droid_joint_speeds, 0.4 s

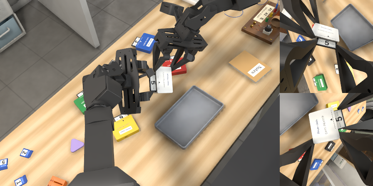R joints 46 24 86 13 36 60, 436 -34 141, 29 50 -81, 29 76 58, 54. L joints 40 29 79 40 51 55, 432 31 145, 0 -65 -76, -58 62 -53, 42. Camera 81 352 790, 44 -36 -82, -74 -66 -11

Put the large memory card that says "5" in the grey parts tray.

[0.00, 0.00, 0.00, -0.01, 0.00, 0.02, 0.33, -0.02, -0.01, 0.00, 0.01, 0.02, -0.02, 0.52]
